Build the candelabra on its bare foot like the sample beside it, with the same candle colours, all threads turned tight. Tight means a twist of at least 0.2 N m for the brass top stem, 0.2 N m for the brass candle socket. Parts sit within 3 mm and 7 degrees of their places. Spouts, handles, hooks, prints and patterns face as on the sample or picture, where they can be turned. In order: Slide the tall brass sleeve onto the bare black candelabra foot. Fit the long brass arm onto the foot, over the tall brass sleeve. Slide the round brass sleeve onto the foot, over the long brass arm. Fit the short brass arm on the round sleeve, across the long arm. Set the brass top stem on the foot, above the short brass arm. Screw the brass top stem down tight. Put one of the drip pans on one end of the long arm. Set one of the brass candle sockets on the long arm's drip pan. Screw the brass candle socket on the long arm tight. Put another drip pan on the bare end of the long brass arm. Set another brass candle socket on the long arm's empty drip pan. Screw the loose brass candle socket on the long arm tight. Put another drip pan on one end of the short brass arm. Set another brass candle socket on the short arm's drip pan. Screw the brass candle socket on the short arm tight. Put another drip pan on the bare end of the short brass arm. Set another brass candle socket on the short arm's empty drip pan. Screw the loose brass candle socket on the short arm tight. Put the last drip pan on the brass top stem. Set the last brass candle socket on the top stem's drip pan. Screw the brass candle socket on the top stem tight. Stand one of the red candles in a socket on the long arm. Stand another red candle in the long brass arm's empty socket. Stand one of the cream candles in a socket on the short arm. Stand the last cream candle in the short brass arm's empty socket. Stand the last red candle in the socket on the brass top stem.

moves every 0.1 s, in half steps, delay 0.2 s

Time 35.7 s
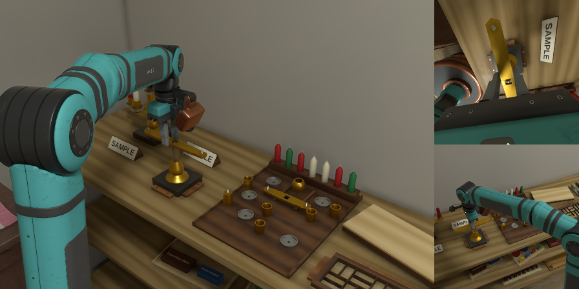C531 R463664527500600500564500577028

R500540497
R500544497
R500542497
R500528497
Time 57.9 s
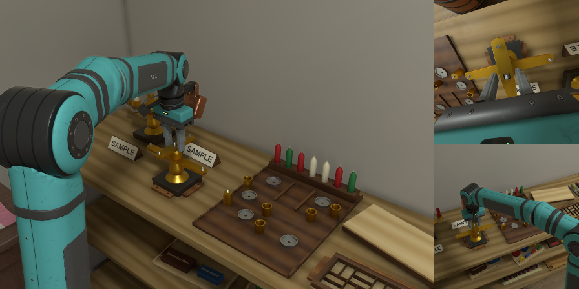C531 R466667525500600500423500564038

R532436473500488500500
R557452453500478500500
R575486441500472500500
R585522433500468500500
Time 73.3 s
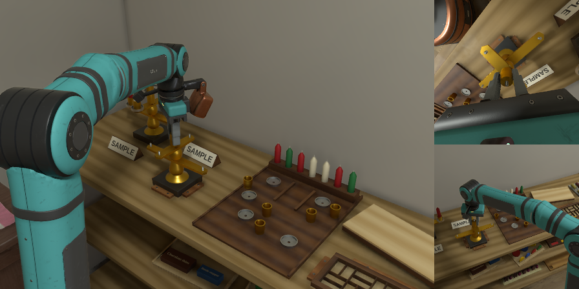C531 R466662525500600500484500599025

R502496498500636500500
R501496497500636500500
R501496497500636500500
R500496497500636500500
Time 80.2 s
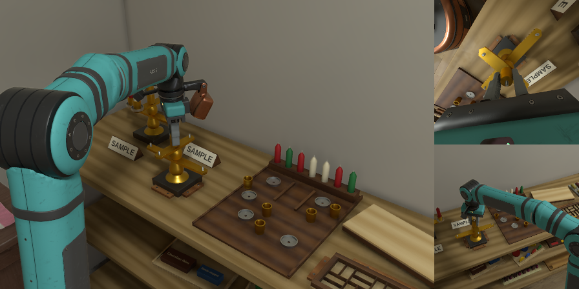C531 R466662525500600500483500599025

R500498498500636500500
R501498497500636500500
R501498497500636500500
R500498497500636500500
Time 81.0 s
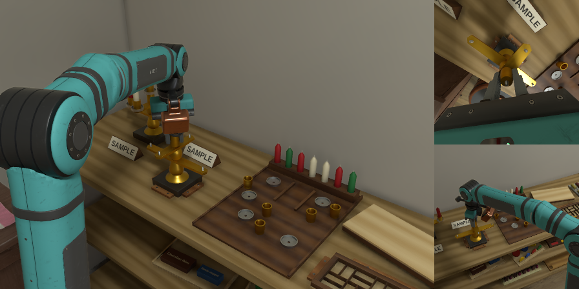C531 R466662525500600500600500509025

hold
hold
R500498498500454500510
R500498498500406500500
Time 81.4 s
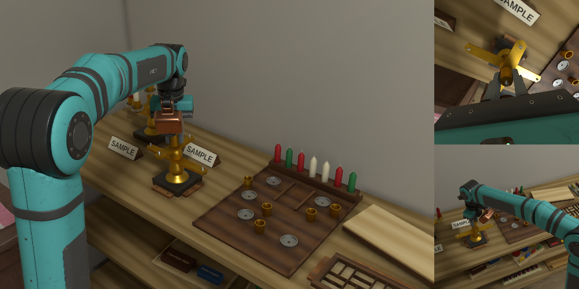C531 R466662525500600500600500498025

R500498496500372500500
R501496496500364500500
R500496496500364500500
R500496497500364500500
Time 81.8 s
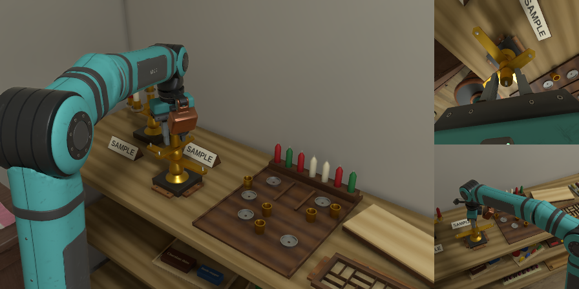C531 R466662525500600500581500559035

R499496499500364500500
R499496498500364500500
R499498498500364500500
R500498496500364500500
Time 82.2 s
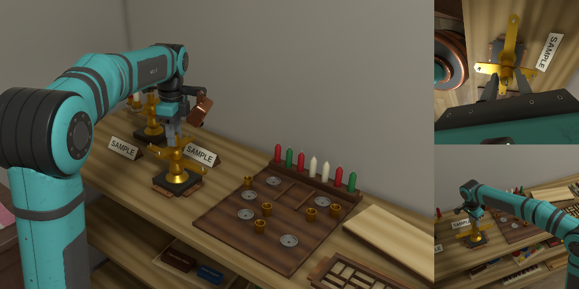C531 R466662525500600500521500598035

R500498496502364500500
R501496496502364501500
R501496498502364501500
R501496499500364500500
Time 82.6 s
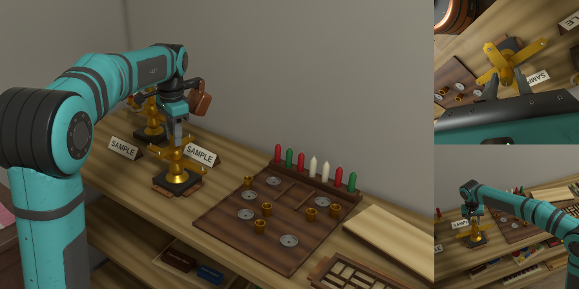C531 R466662525500600500441500581035

R499498498500364500500
R499498498500364500500
R499498496500364500500
R500498496500364500500
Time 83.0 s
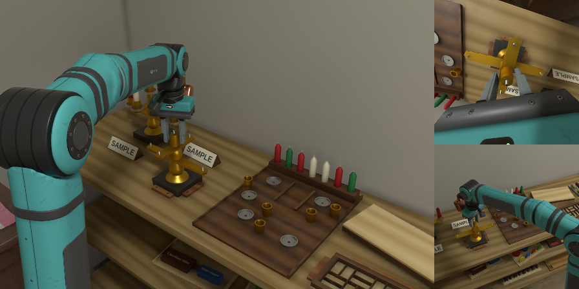C531 R466662525500600500401500511035

R501496496500364500500
R501496498500364500500
R501496498500364500500
R500498497500364500500
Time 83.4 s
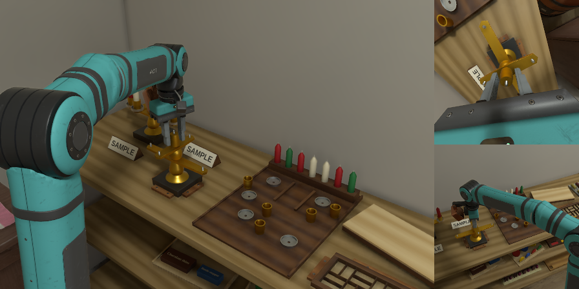C531 R466662525501600500433500426035

R501498497498364501500
R499498498498364501500
R500498498500364500500
R500498498500364500500
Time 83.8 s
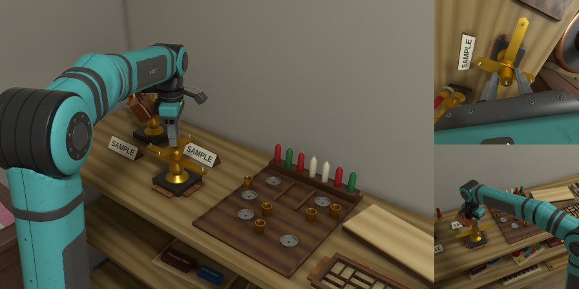C531 R466662525500600500499500400035

R499496496500364500500
R499496497500372500500
R498496499500410500500
hold
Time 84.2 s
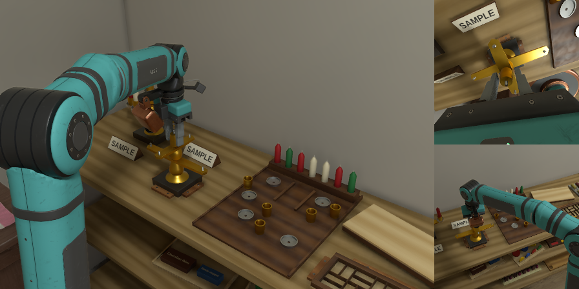C531 R466662525500600500580500440035

hold
R501498497
hold
R501498497500508500465
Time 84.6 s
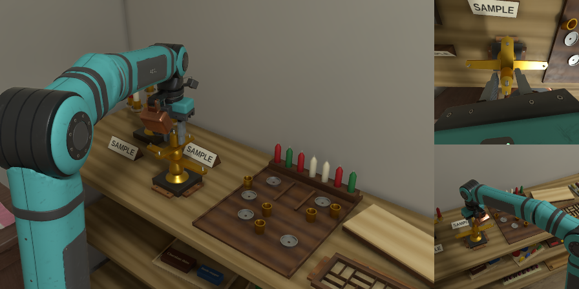C531 R466662525500600500590500456035

R501498497500546500500
R499498498500590500500
R501498497500624500500
R500498497500634500500
R500498497500636500500
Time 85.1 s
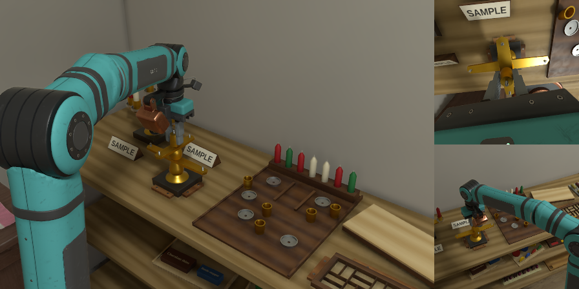C531 R466662525500600500571500429026

R499498497500636500500
R501498498500636500500
R500498498500636500500
R500498498500636500500
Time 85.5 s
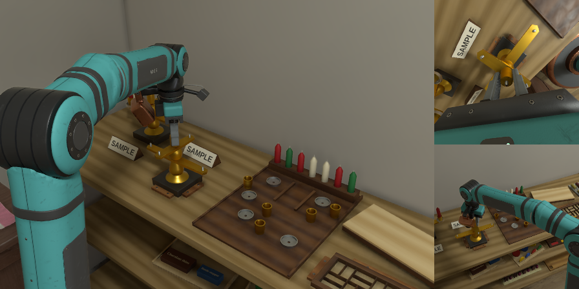C531 R466662525500600500506500400026

R499498498500636500500
R501498497500636500500
R500498497500636500500
R499498497500636500500
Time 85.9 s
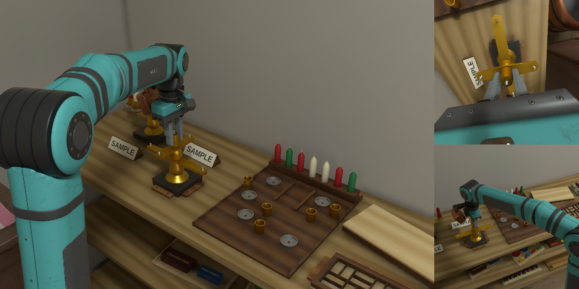C531 R466662525500600500430500429026

R501498498500636500500
R500498498500636500500
R500498498500636500500
R501498498500636500500
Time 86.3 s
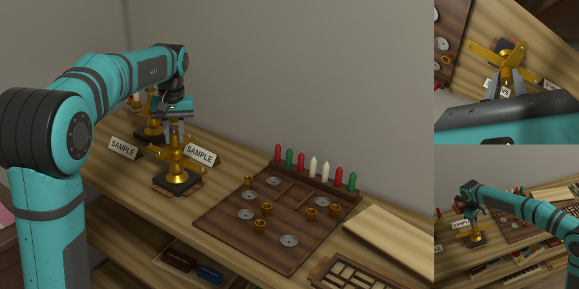C531 R466662525500600500400500504026

R501498497500636500500
R500498497500636500500
R501498498500636500500
R501498498500636500500
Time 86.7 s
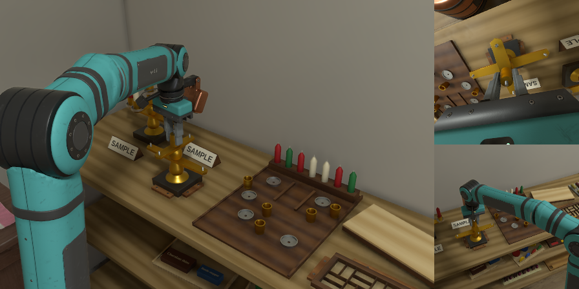C531 R466662525500600500436500577026

R501498498500636500500
R500498498500636500500
R502498498500636500500
R501498497500636500500
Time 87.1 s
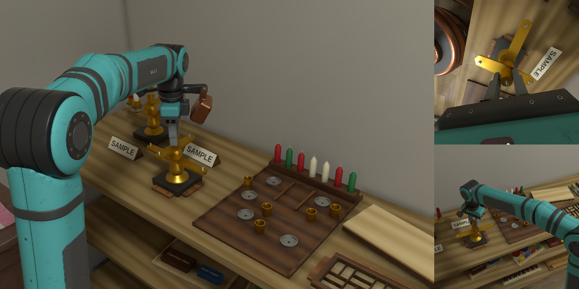C531 R466662525500600500514500599026

R501498497500636500500
R500498497500636500500
R501498496500628500500
R502498496500590500500
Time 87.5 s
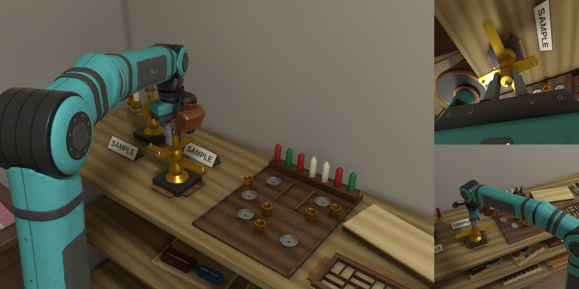C531 R466662525500600500583500556026

R501498496500546500500
hold
hold
hold
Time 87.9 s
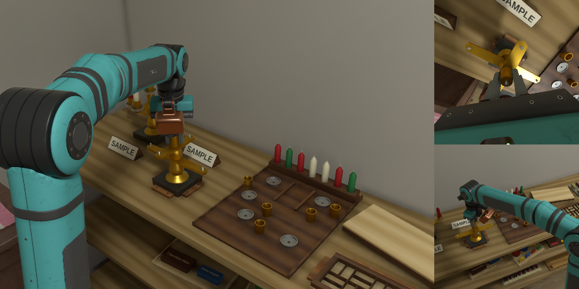C531 R466662525500600500600500499026

R500498496500452500510
R500498496500406500500
R500496498500372500500
R500496498500364500500
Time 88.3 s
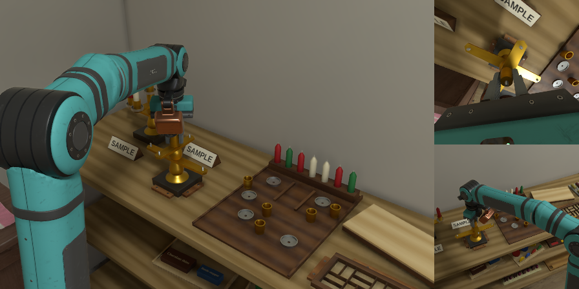C531 R466662525500600500600500504031

R501496498500364500500
R500498497500364500500
R500498497500364500500
R499498498502364499500
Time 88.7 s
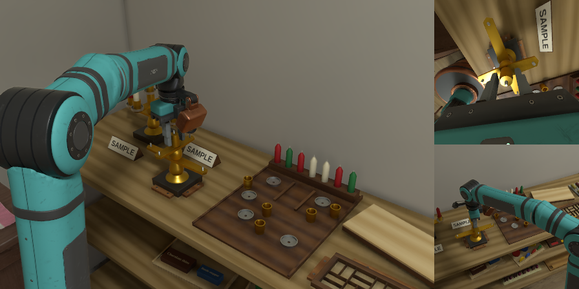C531 R466662525500600500567500574036

R499496498502364499500
R500496496502364500500
R500496496500364500500
R501498496500364500500
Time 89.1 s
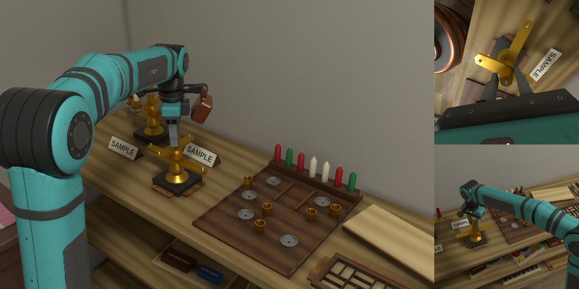C531 R466662525500600500490500599036

R499498497500364500500
R500498497500364500500
R499496498500364500500
R499496498500364500500
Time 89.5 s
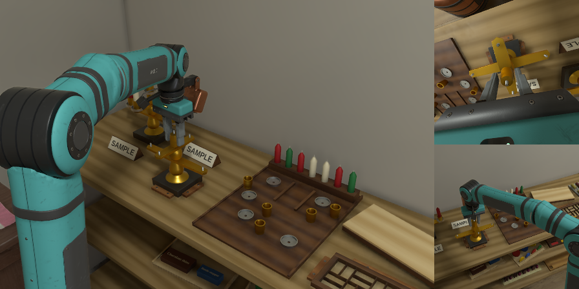C531 R466662525500600500419500559036

R500496498500364500500
R500498498500364500500
R501498496500364502500
R501498498499364502500
